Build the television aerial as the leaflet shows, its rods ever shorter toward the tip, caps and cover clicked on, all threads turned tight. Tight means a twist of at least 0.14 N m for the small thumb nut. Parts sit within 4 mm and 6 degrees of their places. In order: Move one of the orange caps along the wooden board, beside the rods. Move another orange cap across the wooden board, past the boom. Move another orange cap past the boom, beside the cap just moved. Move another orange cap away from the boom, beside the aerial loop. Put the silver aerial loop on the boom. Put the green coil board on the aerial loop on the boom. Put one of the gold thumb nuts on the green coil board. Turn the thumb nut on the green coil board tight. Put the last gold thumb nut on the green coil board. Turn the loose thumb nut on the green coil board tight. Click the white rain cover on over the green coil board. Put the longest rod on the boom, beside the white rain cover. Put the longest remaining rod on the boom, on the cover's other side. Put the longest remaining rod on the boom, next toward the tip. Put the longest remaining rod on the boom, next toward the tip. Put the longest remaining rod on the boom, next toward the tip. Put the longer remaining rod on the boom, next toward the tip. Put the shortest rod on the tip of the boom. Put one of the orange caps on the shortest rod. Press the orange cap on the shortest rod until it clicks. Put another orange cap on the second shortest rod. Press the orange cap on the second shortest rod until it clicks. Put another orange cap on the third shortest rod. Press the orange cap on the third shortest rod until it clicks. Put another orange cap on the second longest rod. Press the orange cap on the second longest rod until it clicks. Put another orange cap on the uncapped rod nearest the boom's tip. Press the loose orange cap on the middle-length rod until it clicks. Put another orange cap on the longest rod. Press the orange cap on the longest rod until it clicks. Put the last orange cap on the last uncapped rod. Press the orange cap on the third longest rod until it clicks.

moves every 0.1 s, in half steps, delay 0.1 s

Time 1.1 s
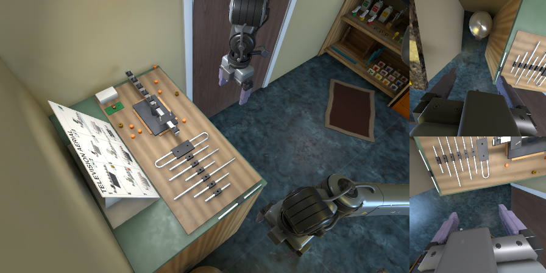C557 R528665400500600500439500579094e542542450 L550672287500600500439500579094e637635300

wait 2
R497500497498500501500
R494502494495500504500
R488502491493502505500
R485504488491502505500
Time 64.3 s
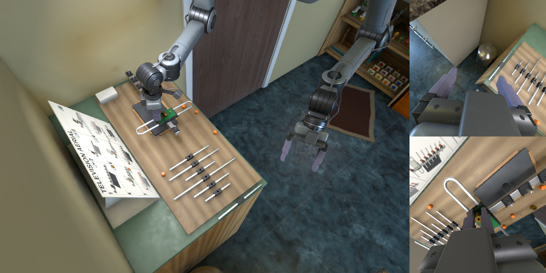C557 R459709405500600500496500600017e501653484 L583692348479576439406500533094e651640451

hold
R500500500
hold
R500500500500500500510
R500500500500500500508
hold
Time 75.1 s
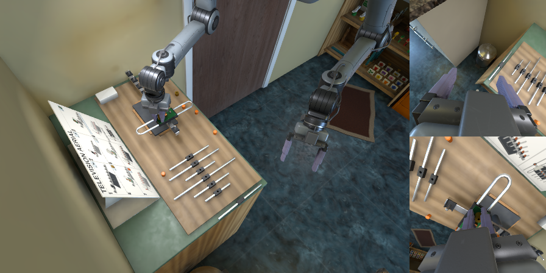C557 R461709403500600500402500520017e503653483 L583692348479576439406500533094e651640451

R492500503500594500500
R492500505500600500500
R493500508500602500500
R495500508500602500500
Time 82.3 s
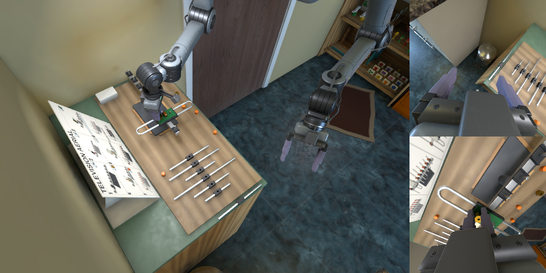C557 R459709406500600500513500599017e500652484 L583692348479576439406500533094e651640451

hold
R500500500500500500510
R500500500500500500508
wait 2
R500500498500476500500
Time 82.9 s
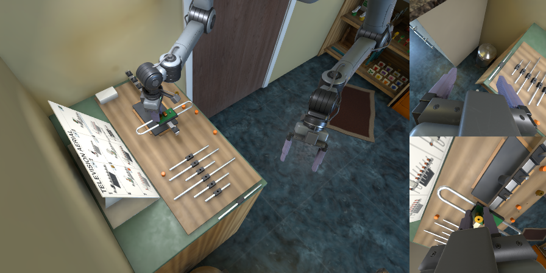C557 R459709406500600500513500599025e500652484 L583692348479576439406500533094e651640451

R500500494500434500500
R501500492500406500500
R503500492500398500500
R505500492500398500500
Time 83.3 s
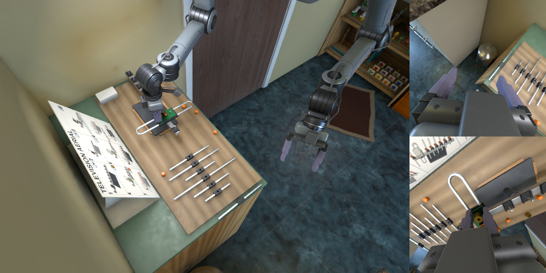C557 R459709404500600500452500588025e501653484 L583692348479576439406500533094e651640451

R507500492500398500500
R508500495500398500500
R508500497500398500500
R506500498500422500475
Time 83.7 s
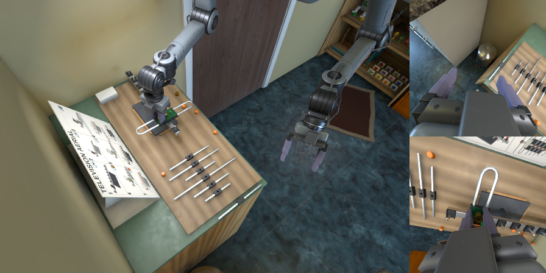C557 R461709403500600500404500528025e503653483 L583692348479576439406500533094e651640451

R502498500498464500500
hold
hold
hold
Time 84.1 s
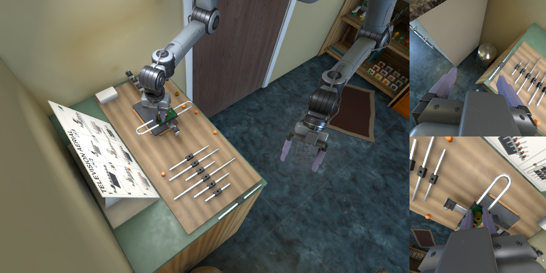C557 R461709403500600499401500512018e504653484 L583692348479576439406500533094e651640451

hold
R496500500500524500500
R494500500500566500500
R492502501500594500500
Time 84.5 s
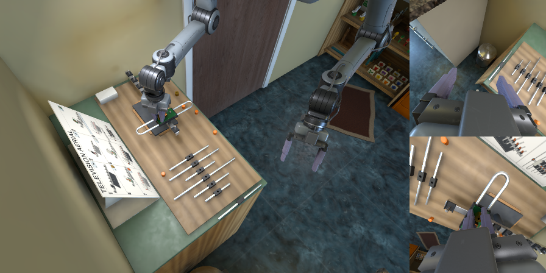C557 R461709403500600500406500535017e503653484 L583692348479576439406500533094e651640451

R492502503500602500500
R492500505500602500500
R493500508500602500500
R495500508500602500500
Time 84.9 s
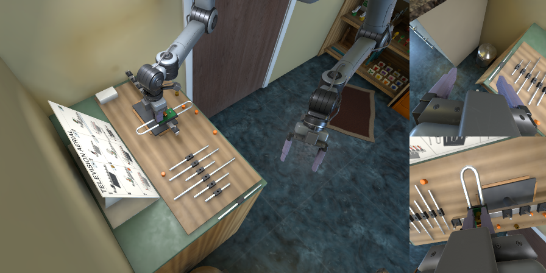C557 R460709405500600500458500591017e501653484 L583692348479576439406500533094e651640451

R497500508500602500500
R498500506500580500510
R498500504500538500508
hold
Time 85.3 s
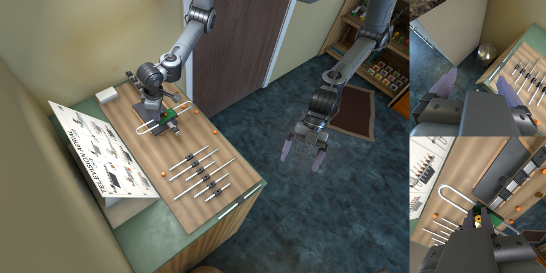C557 R459709406500600500513500599017e500652484 L583692348479576439406500533094e651640451

hold
hold
hold
R502500498500476500500
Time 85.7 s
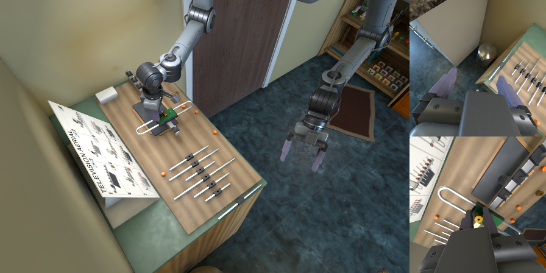C557 R459709406500600500513500599025e500652484 L583692348479576439406500533094e651640451

R500500494500434500500
R501500492500406500500
R503500490500398500500
R505500492500398500500
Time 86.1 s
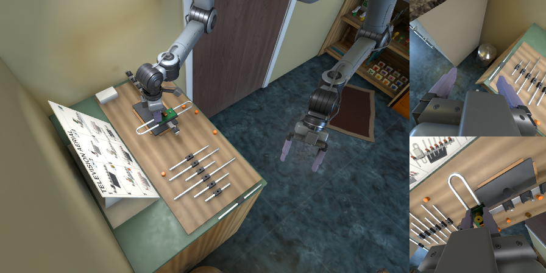C557 R459709404500600500452500588025e501653484 L583692348479576439406500533094e651640451

R506500494500398500500
R508500495500398500500
R508500497500398500500
R506500498500422500475
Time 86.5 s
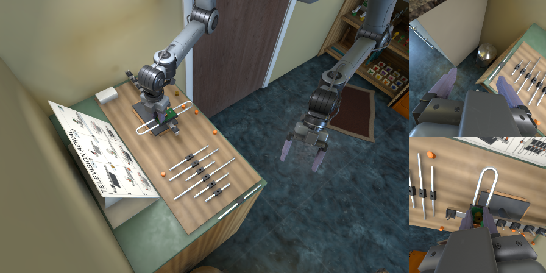C557 R461709403500600500404500528025e503653484 L583692348479576439406500533094e651640451

R502500500500464500500
hold
hold
hold
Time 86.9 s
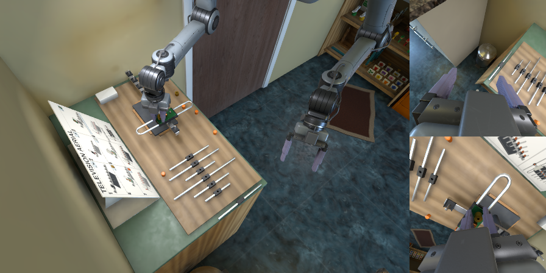C557 R461709403500600500401500512018e503653484 L583692348479576439406500533094e651640451

hold
R498500500500524500500
R494500502500566500500
R492500501500594500500
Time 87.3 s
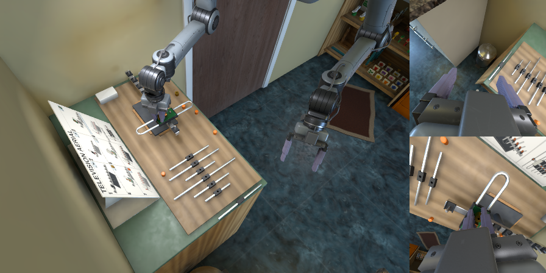C557 R461709403500600500406500535017e503653484 L583692348479576439406500533094e651640451

R492500503500600500500
R492500505500602500500
R493500508500602500500
R495500508500602500500
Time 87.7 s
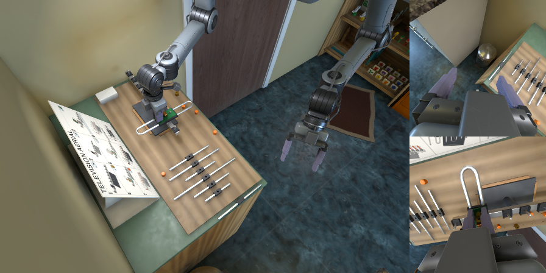C557 R460709404500600500458500591017e501653484 L583692348479576439406500533094e651640451

R497500508500602500500
R498500506500578500500
R498500504500538500500
hold
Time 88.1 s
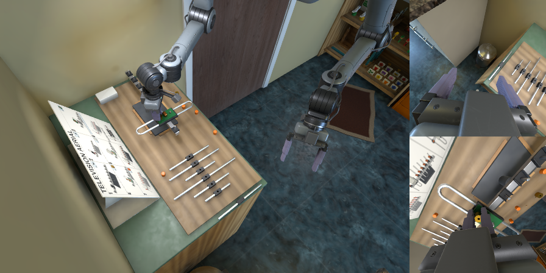C557 R459709406500600500513500599017e500652484 L583692348479576439406500533094e651640451

hold
R498500500500498500510
R498500500500498500508
hold
hold
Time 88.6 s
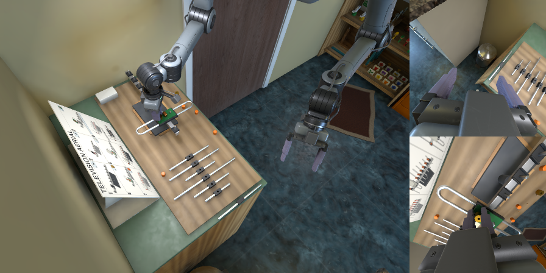C557 R459709406500600500513500599020e500652484 L583692348479576439406500533094e651640451

R500500500500492500500
R502500496500456500500
R501500492500418500500
R503500492500400500500
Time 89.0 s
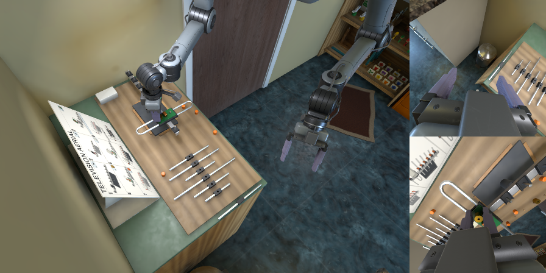C557 R459709405500600500480500598025e501652484 L583692348479576439406500533094e651640451

R505500492500398500500
R507502492500398500500
R506500494500398500500
R506500496500398500500
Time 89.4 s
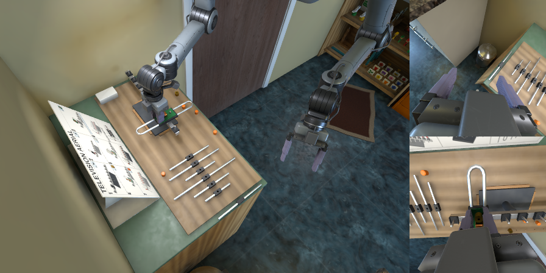C557 R460709403500600500417500555025e502653484 L583692348479576439406500533094e651640451

R506500498500406500475
R506500498500442500500
R502500498500480500500
hold
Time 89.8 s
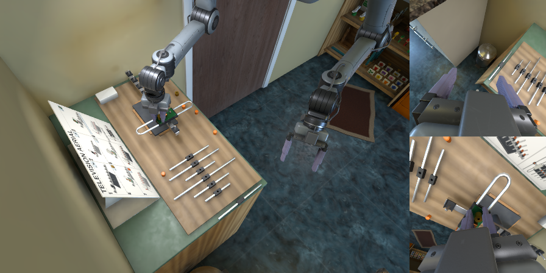C557 R461709403499600500401499512018e503653483 L583692348479576439406500533094e651640451

hold
hold
R498500500500508500500
R496500500500544500500
R492500501500582500500
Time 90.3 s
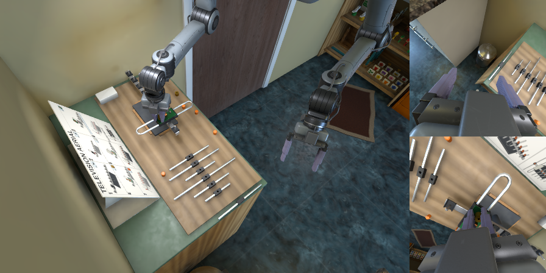C557 R461709403500600500402499519017e503653484 L583692348479576439406500533094e651640451

R492500503498600500500
R492500505498602500500
R494500506500602500500
R493500508500602500500
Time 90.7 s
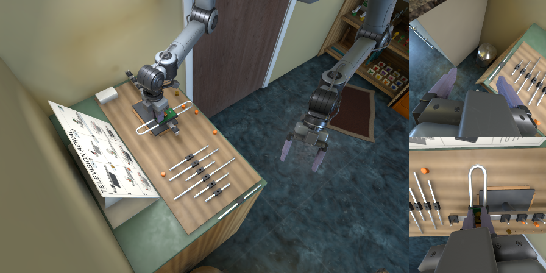C557 R460709404500600500441500581017e502653484 L583692348479576439406500533094e651640451

R495500508500602500500
R497500508500596500510
R498500506500558500508
R498500502500518500500
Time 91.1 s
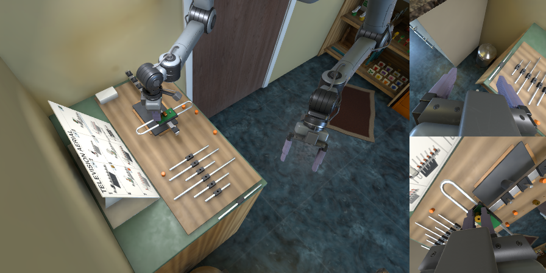C557 R459709406500600500510500600017e500652484 L583692348479576439406500533094e651640451

hold
R500500500500492500500
R502500496500456500500
R503500492500418500500
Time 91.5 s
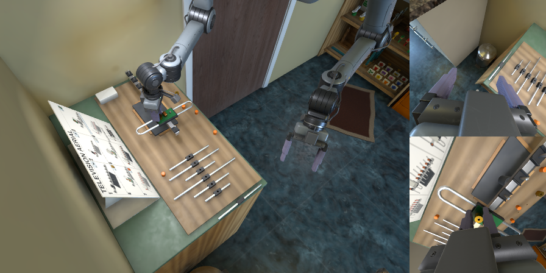C557 R459709406500600500506500600025e500652484 L583692348479576439406500533094e651640451

R503500492500400500500
R503500492500396500500
R505500492500398500500
R506500494500398500500
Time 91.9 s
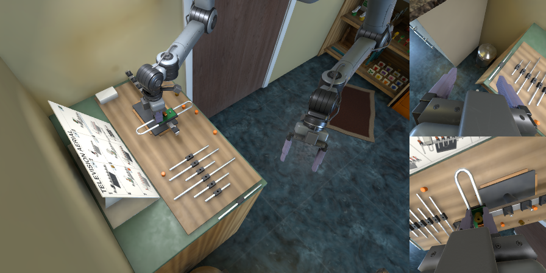C557 R460709404500600500436500577025e502653484 L583692348479576439406500533094e651640451

R508500497500398500500
R508500497500406500475
R504500498500442500500
hold
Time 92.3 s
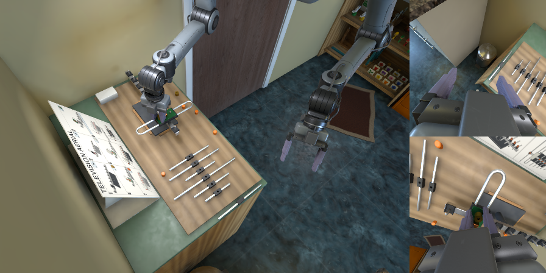C557 R461709403500600500401500516025e503653483 L583692348479576439406500533094e651640451

R500500500500498500500
R498500500500508500500
R496500502500544500500
R492500501500582500500
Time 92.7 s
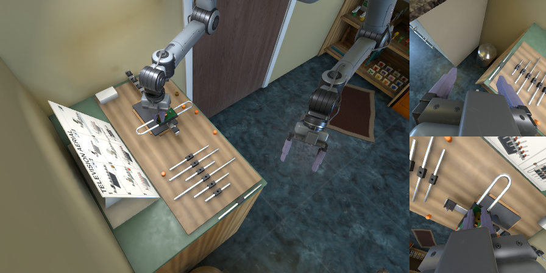C557 R461709403500600500402500519017e503653484 L583692348479576439406500533094e651640451

R492500503500600500500
R492500505500604500500
R493500508500602500500
R495500508500602500500
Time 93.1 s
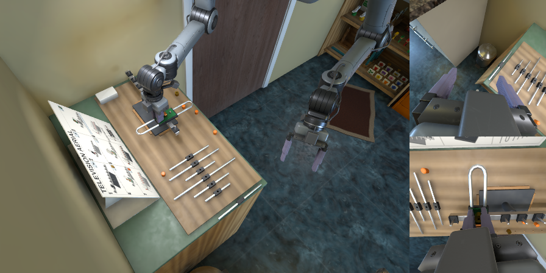C557 R460709404500600500442500581017e501653484 L583692348479576439406500533094e651640451

R497500508500602500500
R497500508500594500500
R500500506500558500500
R500500502500520500500
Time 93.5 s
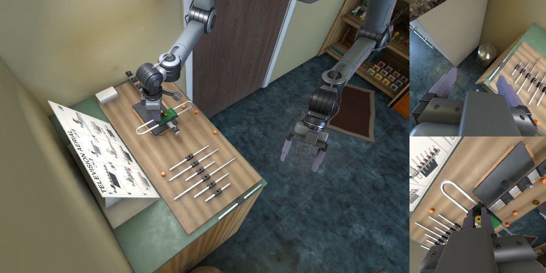C557 R459709406500600500509500600017e500652484 L583692348479576439406500533094e651640451

hold
hold
R500500500500500500510
R500500500500500500508
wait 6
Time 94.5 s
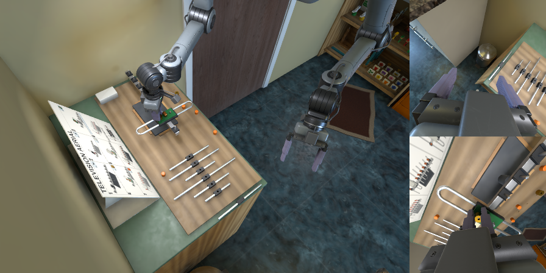C557 R459709406500600500513500599017e500652484 L583692348479576439406500533094e651640451

hold
hold
R500500498500476500500
R500500494500434500500
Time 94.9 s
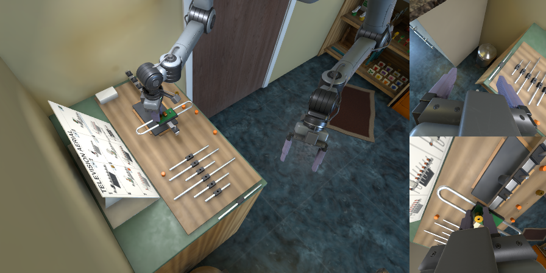C557 R459709406500600500506500600025e500652484 L583692348479576439406500533094e651640451

R501500492500406500500
R503500492500398500500
R505500492500398500500
R506500494500398500500
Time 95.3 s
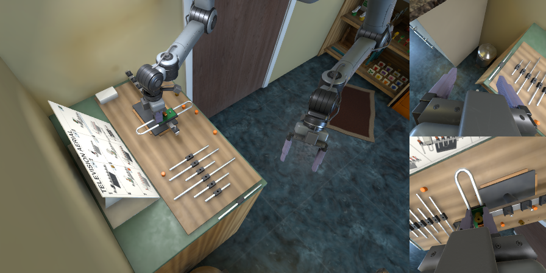C557 R460709404500600500436500577025e502653484 L583692348479576439406500533094e651640451

R506500494500398500500
R506500496500398500500
R506500498500422500475
R504500500500464498500
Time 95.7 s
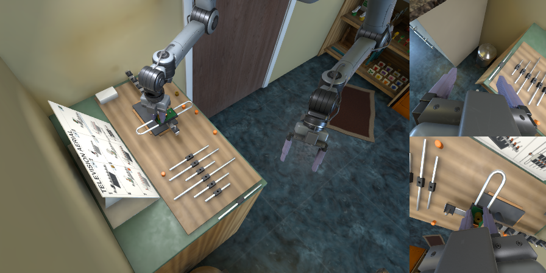C557 R461709403499600500401499516025e503653484 L583692348479576439406500533094e651640451

hold
R500500498
hold
hold
R496500500500524502500
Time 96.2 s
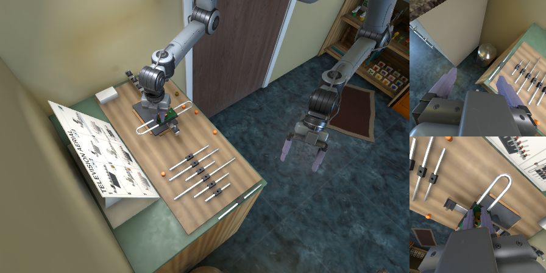C557 R461709403500600500401500513017e503653483 L583692348479577439406500533094e651640451

R494500500500566502500
R492500501500594500500
R492500503500602500500
R492500505500602502500
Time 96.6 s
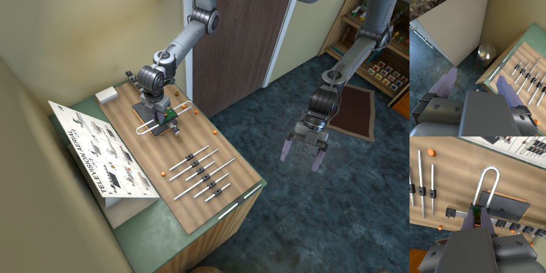C557 R460709404500600500421500561017e502653483 L583692348479577439406500533094e651640451

R494500506500602502500
R495500508500602502500
R495500508500602500500
R498500506500578500510
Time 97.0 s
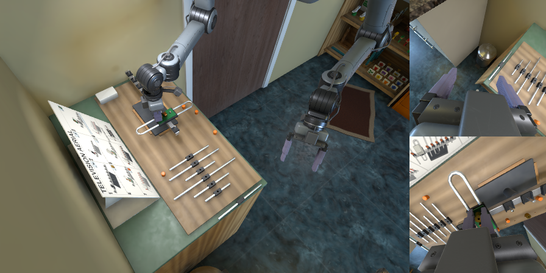C557 R459710405500600500487500599017e501653484 L583692348479576439406500533094e651640451

R498500504500536502508
hold
R500500500500500500500
R500500498500476500500
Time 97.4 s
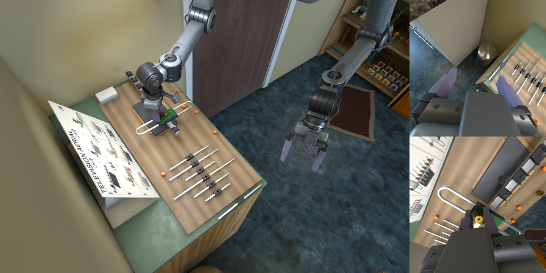C557 R459709406500600500513500599027e500652484 L583692348479576439406500533094e651640451

R500500494500434500500
R501500492500406500500
R505500492500398500500
R507500492500398500500
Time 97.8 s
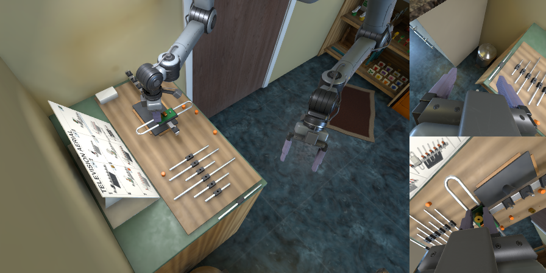C557 R459709405500600500462500592025e502653484 L583692348479576439406500533094e651640451

R506500494500398500500
R506500494500398500500
R506500496500398500500
R506500496500420500475
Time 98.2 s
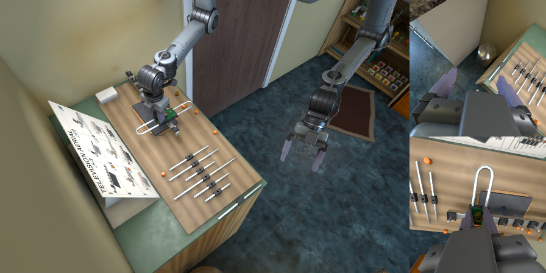C557 R461710403500600500408500538025e503653484 L583692348479576439406500533094e651640451

R504500498500462500500
hold
hold
hold
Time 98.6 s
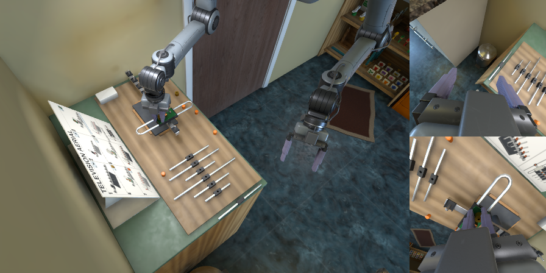C557 R461709403500600500401500512017e503653483 L583692348479576439406500533094e651640451

hold
R498500502500524500500
R494500502500566500500
R492500503500594500500
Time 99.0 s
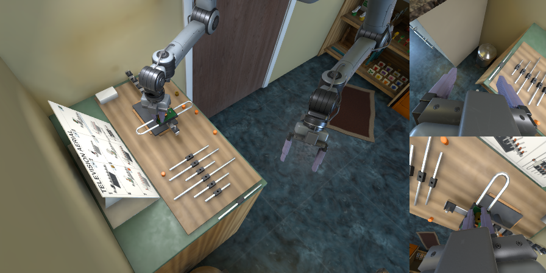C557 R461709403500600500406500535017e503653483 L583692348479576439406500533094e651640451

R492500505500602500500
R493500508500602500500
R495500508500602500500
R497500508500602500500
